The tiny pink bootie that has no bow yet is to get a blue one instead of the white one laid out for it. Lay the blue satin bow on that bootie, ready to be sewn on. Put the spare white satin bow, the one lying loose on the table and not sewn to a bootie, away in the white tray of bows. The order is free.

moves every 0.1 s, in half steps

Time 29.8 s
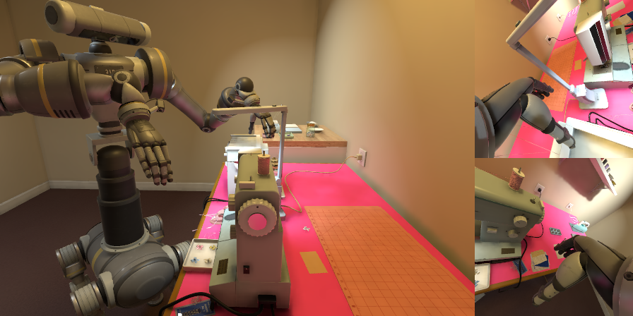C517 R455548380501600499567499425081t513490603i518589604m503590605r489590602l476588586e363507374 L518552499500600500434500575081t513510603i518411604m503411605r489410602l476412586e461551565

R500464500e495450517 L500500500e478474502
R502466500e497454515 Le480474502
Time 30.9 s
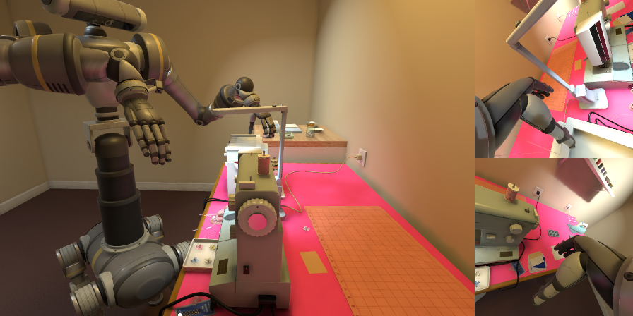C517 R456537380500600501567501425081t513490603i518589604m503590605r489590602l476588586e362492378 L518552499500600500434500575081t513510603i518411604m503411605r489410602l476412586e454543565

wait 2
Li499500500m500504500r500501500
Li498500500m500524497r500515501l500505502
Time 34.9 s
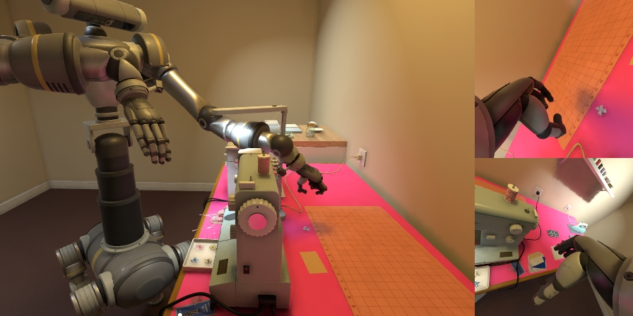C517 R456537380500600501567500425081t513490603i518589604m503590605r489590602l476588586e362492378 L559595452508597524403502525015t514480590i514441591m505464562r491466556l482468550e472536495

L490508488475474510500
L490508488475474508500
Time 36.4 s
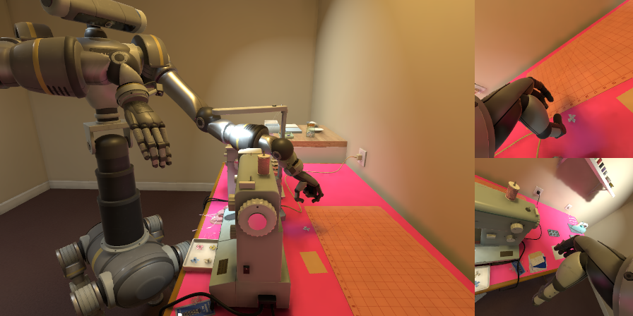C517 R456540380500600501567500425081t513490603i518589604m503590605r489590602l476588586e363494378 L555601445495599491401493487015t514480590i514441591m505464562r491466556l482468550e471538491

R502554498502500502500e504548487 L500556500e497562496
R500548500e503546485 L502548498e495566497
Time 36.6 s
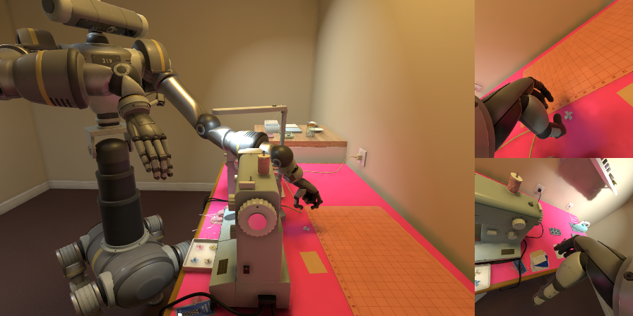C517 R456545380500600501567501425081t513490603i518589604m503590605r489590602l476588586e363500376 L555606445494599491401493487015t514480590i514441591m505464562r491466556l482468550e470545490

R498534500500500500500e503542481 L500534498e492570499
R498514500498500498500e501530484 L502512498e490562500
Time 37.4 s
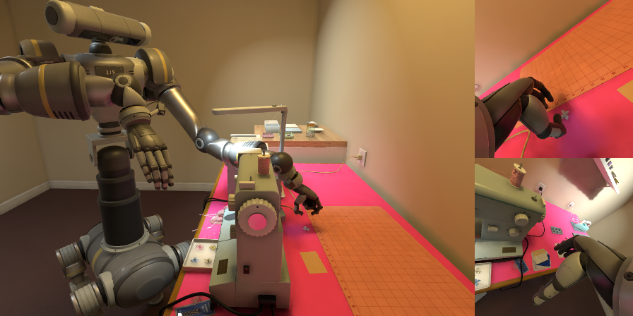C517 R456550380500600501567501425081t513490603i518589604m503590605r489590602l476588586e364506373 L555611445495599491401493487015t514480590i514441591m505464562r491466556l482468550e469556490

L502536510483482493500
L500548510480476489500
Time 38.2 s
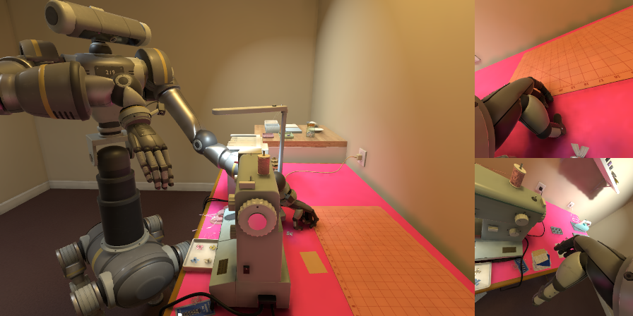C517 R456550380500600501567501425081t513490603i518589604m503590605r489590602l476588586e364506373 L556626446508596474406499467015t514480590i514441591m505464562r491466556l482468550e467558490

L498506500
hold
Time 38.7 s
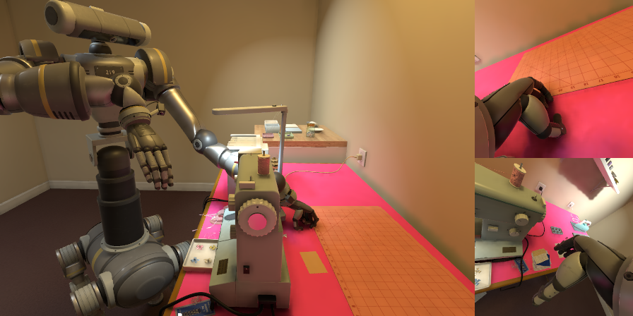C517 R456550380500600501567501425081t513490603i518589604m503590605r489590602l476588586e364506373 L556626446508596474406499467014t514480590i514442591m505464562r491466556l482468550e467558490

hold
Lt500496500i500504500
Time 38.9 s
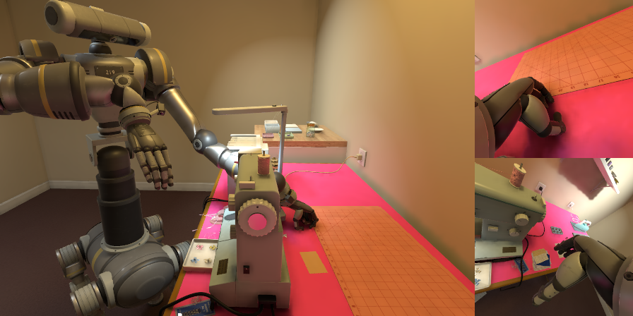C517 R456550380500600501567501425081t513490603i518589604m503590605r489590602l476588586e364506373 L556626446508596474406499467010t515477590i514444591m505464562r491466556l482468550e467558490

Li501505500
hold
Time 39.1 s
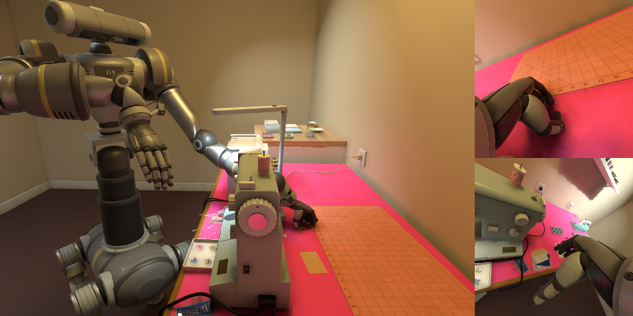C517 R456550380500600501567501425081t513490603i518589604m503590605r489590602l476588586e364506373 L556626446508596474406499467009t515476590i515446591m505464562r491466556l482468550e467558490

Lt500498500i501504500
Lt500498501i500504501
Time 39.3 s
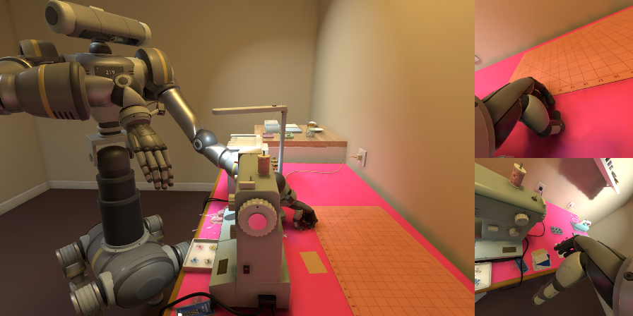C517 R456550380500600501567501425081t513490603i518589604m503590605r489590602l476588586e364506373 L556626446508596474406499467006t515475590i516449591m505464562r491466556l482468550e467558490

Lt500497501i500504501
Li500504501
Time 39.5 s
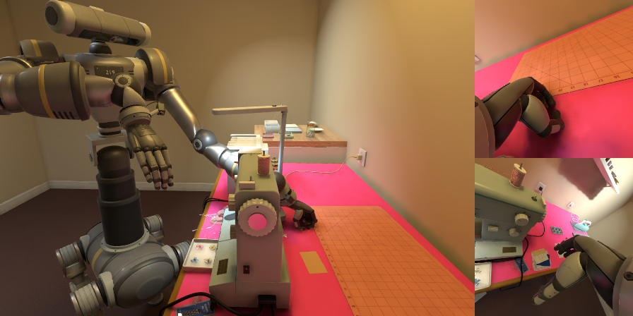C517 R456550380500600501567501425081t513490603i518589604m503590605r489590602l476588586e364506373 L556626446508596473406499467003t515473590i515451592m505464562r491466556l482468550e467558490

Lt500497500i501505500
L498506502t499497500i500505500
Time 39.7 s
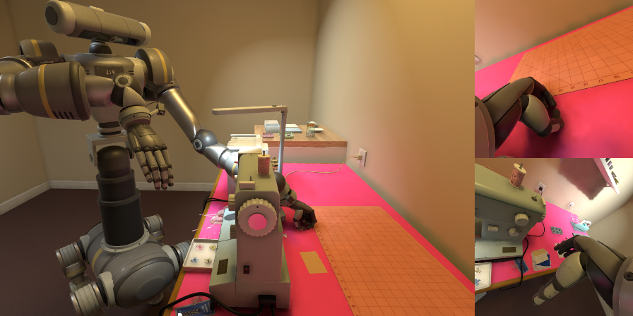C517 R456550380500600501567501425081t513490603i518589604m503590605r489590602l476588586e364506373 L556626446508596474406499467000t515472590i516454592m505464562r491466556l482468550e467558490

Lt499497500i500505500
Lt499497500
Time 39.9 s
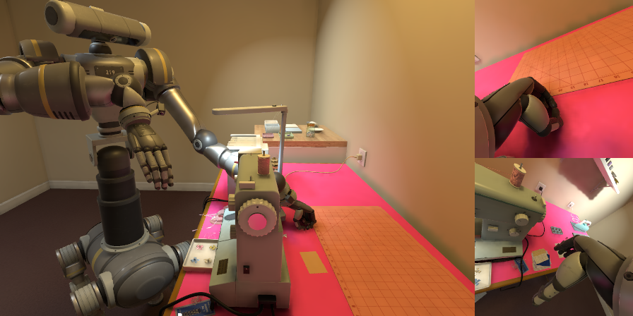C517 R456550380500600501567501425081t513490603i518589604m503590605r489590602l476588586e364506373 L556626446508596473406499467000t515470590i516456591m505464562r491466555l482468550e467558490

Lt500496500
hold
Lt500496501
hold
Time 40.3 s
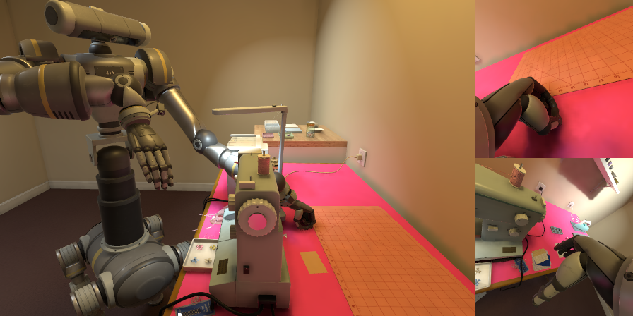C517 R456550380500600501567501425081t513490603i518589604m503590605r489590602l476588586e364506373 L556626446508596473406499467000t515467590i516457592m505464562r491466555l482468550e467558490

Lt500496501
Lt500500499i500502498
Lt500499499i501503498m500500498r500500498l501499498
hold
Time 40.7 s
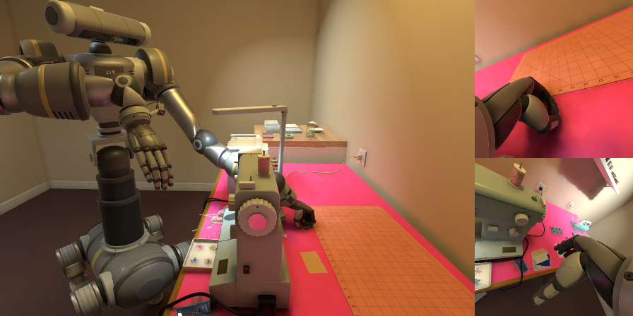C517 R456550380500600501567501425081t513490603i518589604m503590605r489590602l476588586e364506373 L556626446508596473406499467000t515466590i516457592m505464562r491466555l482468550e467558490

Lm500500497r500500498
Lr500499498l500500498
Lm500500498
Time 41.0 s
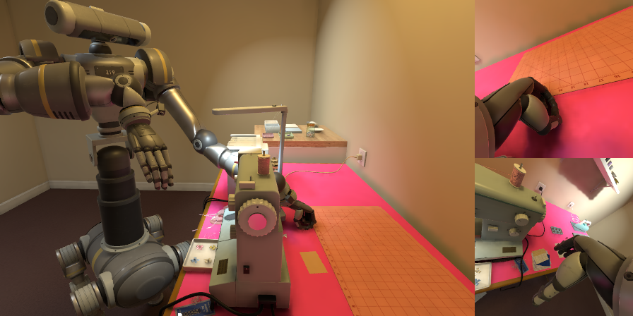C517 R456550380500600501567501425081t513490603i518589604m503590605r489590602l476588586e364506373 L556626446508596474406499467000t515467590i517458591m505464559r491466553l482467548e467558490

L498502500i500502499l500500499
L500492498502506502500t499502500i499497500m500500501
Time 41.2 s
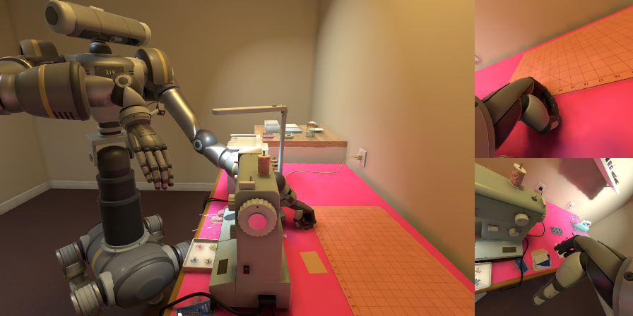C517 R456550380500600501567501425081t513490603i518589604m503590605r489590602l476588586e364506373 L556626446508596474406499467000t515467590i517458591m505464559r491466552l482467547e467558490

L499480496505514505500t499509502i498488501m500500503r500500502l500500501
L499474496507522505500t499514500i497483500m500500504l500501502
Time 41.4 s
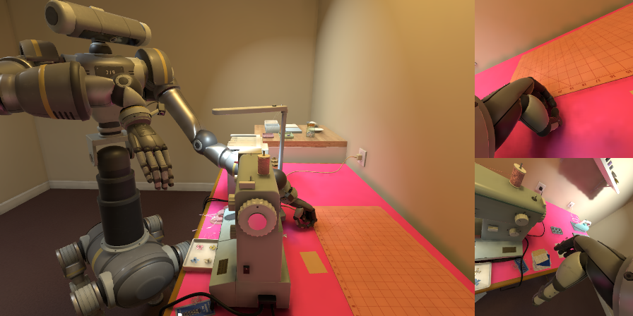C517 R456550380500600501567501425081t513490603i518589604m503590605r489590602l476588586e364506373 L556624446505597475404498471000t514469590i516454591m505464560r491466552l482467547e466558491

L499476494511528506500t500513501i498485500m500500502
L499480492511532506500m500500501r500500502l500500501
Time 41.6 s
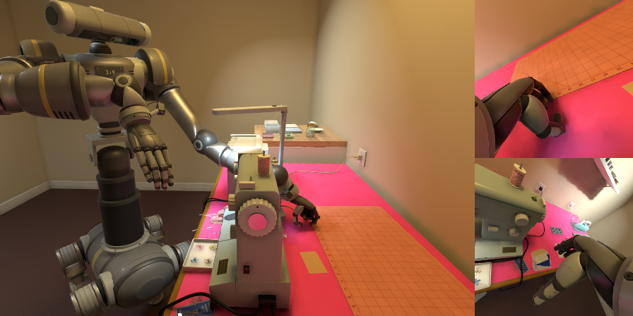C517 R456550380500600501567501425081t513490603i518589604m503590605r489590602l476588586e364506373 L555622445501598478402497481013t514478591i514443592m505464562r491466554l482468549e467558492

L500480490511532506500t500504500l501500501
L499484492513532506500
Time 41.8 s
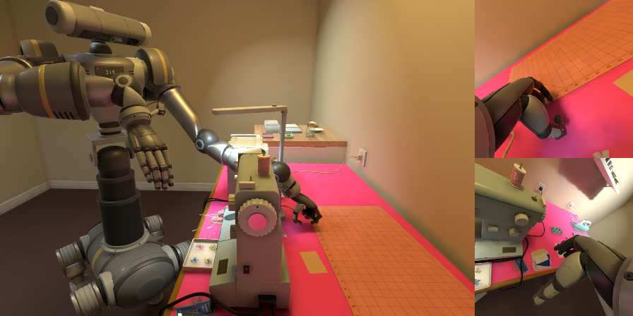C517 R456550380500600501567501425081t513490603i518589604m503590605r489590602l476588586e364506373 L555619444495599484400495496018t514482591i514440591m505464562r492466555l482467549e468558492

L499482492513532504500
L497484492513532504500
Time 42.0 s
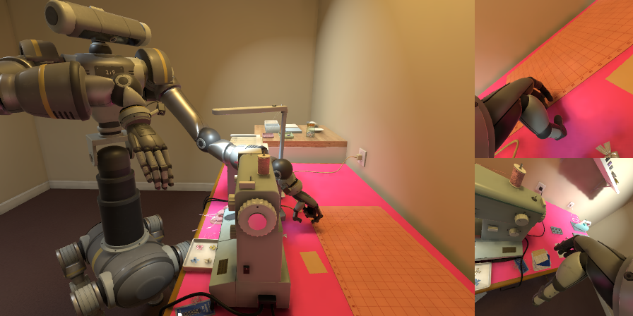C517 R456550380500600501567501425081t513490603i518589604m503590605r489590602l476588586e364506373 L555617444492599490401493507018t514482591i514439591m505464562r492466555l482468550e470556493

L497482492513530504500
L499482492513530502500
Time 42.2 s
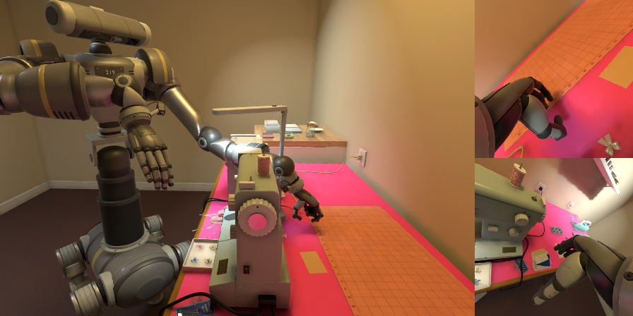C517 R456550380500600501567501425081t513490603i518589604m503590605r489590602l476588586e364506373 L554615443490599496402491518018t514482591i514439591m505464562r492466555l482468550e471555493

L496484490513530502500
L497486492510528500500
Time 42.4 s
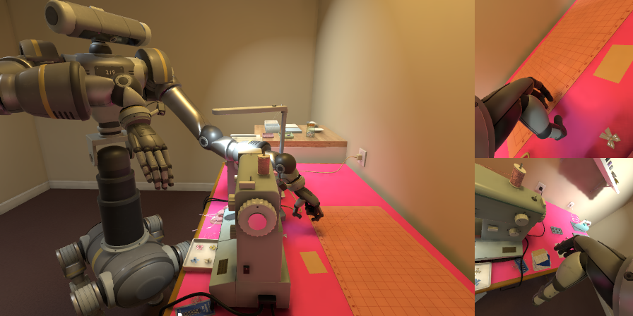C517 R456550380500600501567501425081t513490603i518589604m503590605r489590602l476588586e364506373 L554614442490599501405490529018t514482591i514439591m505464562r492466555l482468550e472554493

L497490494508522501500
L499492496506514501500
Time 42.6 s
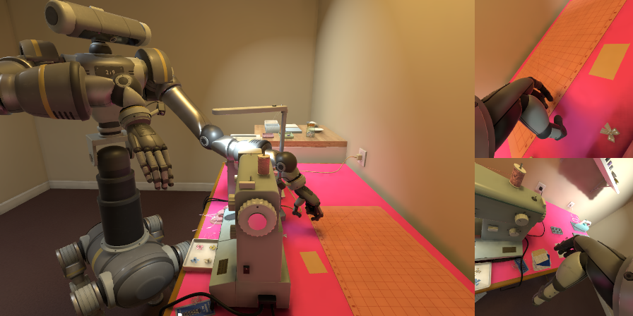C517 R456550380500600501567501425081t513490603i518589604m503590605r489590602l476588586e364506373 L554613442490599505407489535018t514482591i514439591m505464562r492466555l482468550e473554493

L500494498504508499500
L500498500502504500500
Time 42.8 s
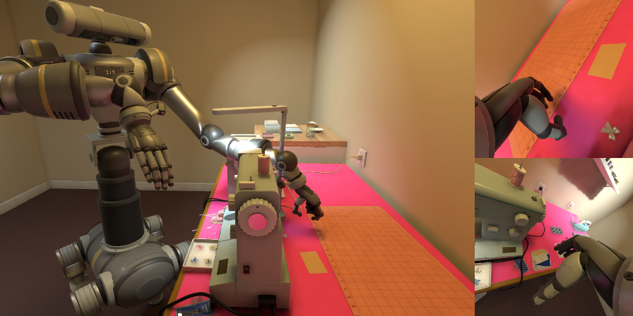C517 R456550380500600501567501425081t513490603i518589604m503590605r489590602l476588586e364506373 L554612442490599506408489537018t514482591i514439591m505464562r492466555l482468550e473553493

hold
hold
hold
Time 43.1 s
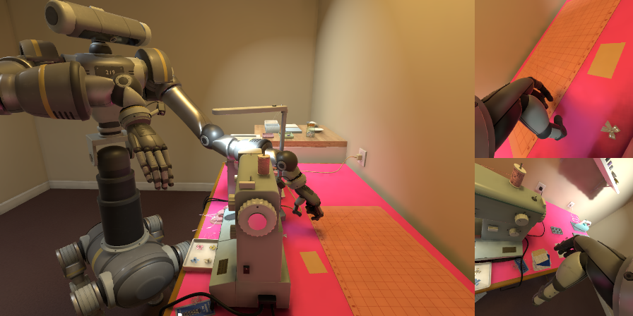C517 R456550380500600501567501425081t513490603i518589604m503590605r489590602l476588586e364506373 L554612442490599506408488538018t514482591i514439591m505464562r492466555l482468550e473553493

L497496494504512499500
L494490491510524496500
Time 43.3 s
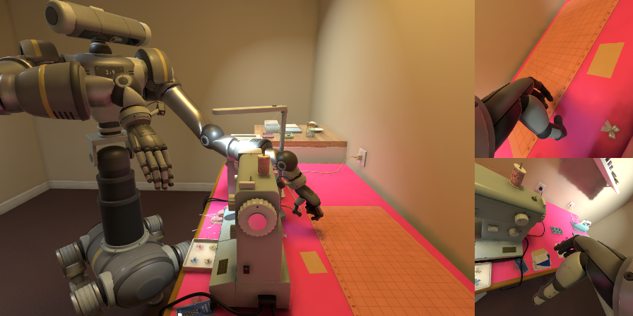C517 R456550380500600501567501425081t513490603i518589604m503590605r489590602l476588586e364506373 L553612441490599508409488540018t514482591i514439591m505464562r492466555l482468550e473553492

L494486491513532496500
L494488491513534496500
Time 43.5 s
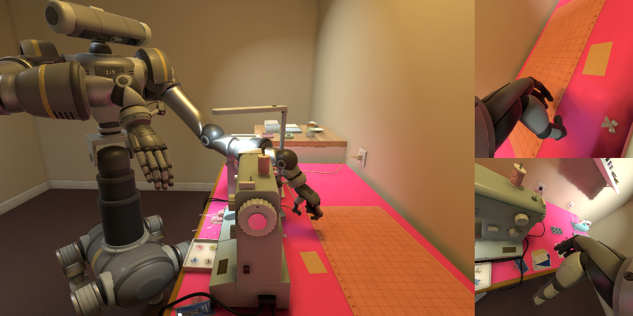C517 R456550380500600501567501425081t513490603i518589604m503590605r489590602l476588586e364506373 L553611441493599512413488547018t514482591i514439591m505464562r492466555l482468550e474553493

L497488492513536496500
L497490492513536496500
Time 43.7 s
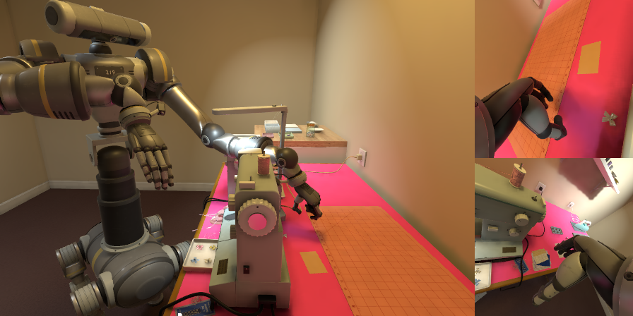C517 R456550380500600501567501425081t513490603i518589604m503590605r489590602l476588586e364506373 L553609440497598519422486560018t514482591i514439591m505464562r492466555l482468550e474552493

L497490492511536494500
L497492492511536494500
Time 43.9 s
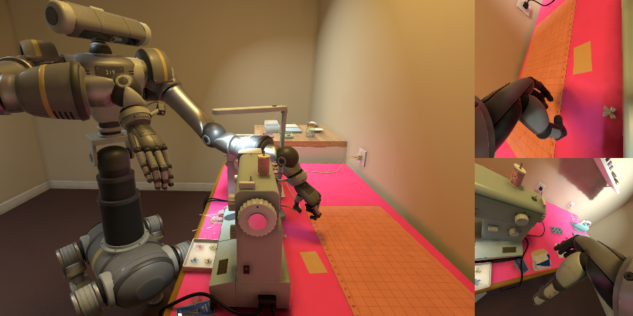C517 R456550380500600501567501425081t513490603i518589604m503590605r489590602l476588586e364506373 L552608439502597524430485570018t514482591i514439591m505464562r492466555l482468550e475552493

L499494492511536494500
L498498490509536492500
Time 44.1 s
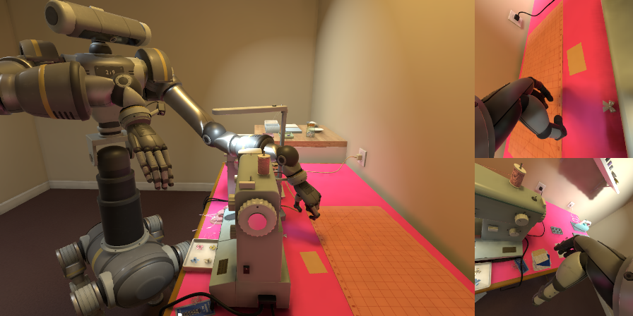C517 R456550380500600501567501425081t513490603i518589604m503590605r489590602l476588586e364506373 L553607438508596527440483578018t514482591i514439591m505464562r492466555l482468550e476551493

L498504490507536493500
L497508492509536494500
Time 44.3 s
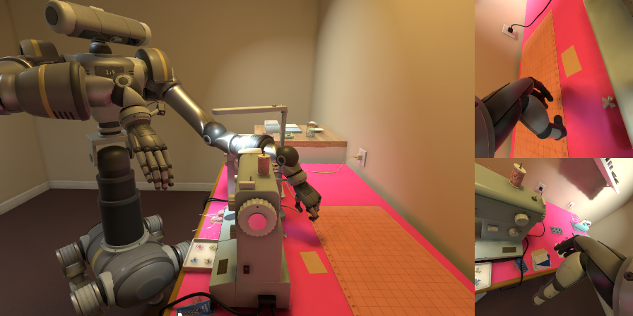C517 R456550380500600501567501425081t513490603i518589604m503590605r489590602l476588586e364506373 L552607437515595528450482585018t514482591i514439591m505464562r492466555l482468550e476551494

L497510492507536495500
L491516494505536495500
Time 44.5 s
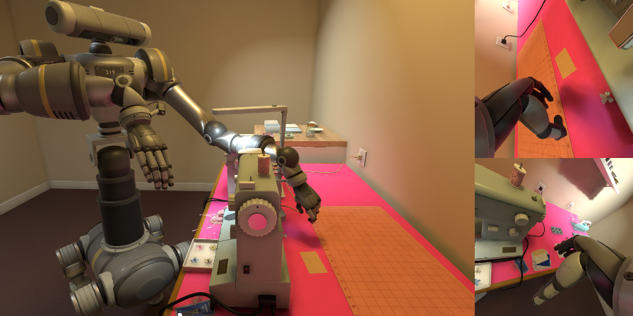C517 R456550380500600501567501425081t513490603i518589604m503590605r489590602l476588586e364506373 L552608436520594529462480590018t514482591i514439591m505464562r492466555l482468550e477550493

L481524495504538497500
L469530499500536502500
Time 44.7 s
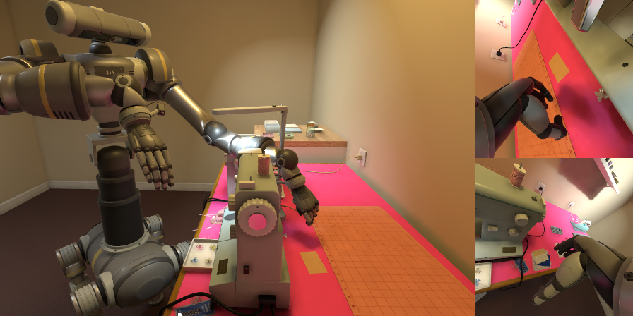C517 R456550380500600501567501425081t513490603i518589604m503590605r489590602l476588586e364506373 L551611436526593527475479595018t514482591i514439591m505464562r492466555l482468550e476551494

L455536500494524513500
L447540501488510522500
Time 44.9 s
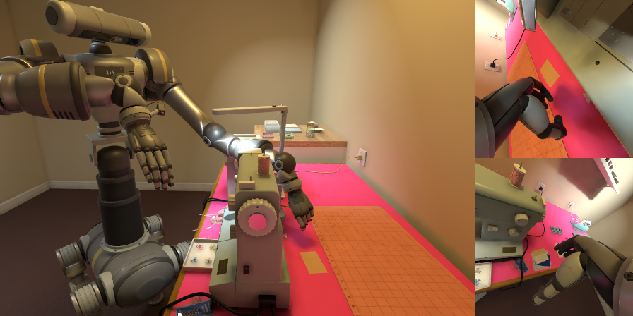C517 R456550380500600501567501425081t513490603i518589604m503590605r489590602l476588586e364506373 L548613436526593524484480596018t514482591i514439591m505464562r492466555l482468550e475553496

L449538499483498529500
L456534502483492529500
